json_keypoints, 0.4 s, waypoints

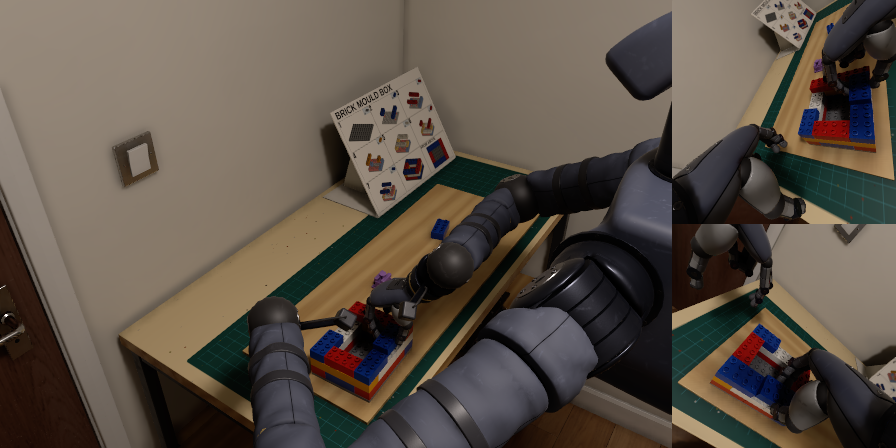R 413 101 88, 1 -3 -100, 99 13 0, 26, tips 14 26 124, 23 66 125, 7 67 125, -10 42 56, -22 42 51. L 480 280 106, 0 0 -100, -77 64 0, 76, tips 15 -1 124, 24 -92 126, 6 -92 125, -10 -40 66, -22 -39 60. Camera -77 727 852, 58 -60 -55, -73 -68 -4
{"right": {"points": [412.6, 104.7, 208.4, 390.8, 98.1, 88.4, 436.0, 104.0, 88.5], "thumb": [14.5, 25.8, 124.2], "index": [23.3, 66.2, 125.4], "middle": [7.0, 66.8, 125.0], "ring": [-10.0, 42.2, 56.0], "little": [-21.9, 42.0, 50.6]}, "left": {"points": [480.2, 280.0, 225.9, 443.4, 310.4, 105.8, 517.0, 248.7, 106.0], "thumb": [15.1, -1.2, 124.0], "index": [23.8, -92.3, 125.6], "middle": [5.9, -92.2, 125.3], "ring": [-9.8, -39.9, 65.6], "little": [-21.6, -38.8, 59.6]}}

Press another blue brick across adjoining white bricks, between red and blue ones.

{"right": {"points": [413.1, 100.4, 196.4, 397.9, 99.0, 76.4, 428.9, 103.1, 76.5], "thumb": [17.9, 56.3, 112.5], "index": [21.3, 49.6, 120.3], "middle": [6.1, 52.9, 119.7], "ring": [-9.5, 41.0, 57.0], "little": [-21.5, 42.1, 50.5]}, "left": {"points": [480.3, 280.3, 225.7, 443.9, 311.0, 105.6, 516.8, 248.8, 105.8], "thumb": [15.2, -1.0, 124.0], "index": [23.7, -92.3, 125.4], "middle": [6.8, -92.4, 125.1], "ring": [-9.8, -39.9, 65.8], "little": [-21.2, -38.7, 58.7]}}
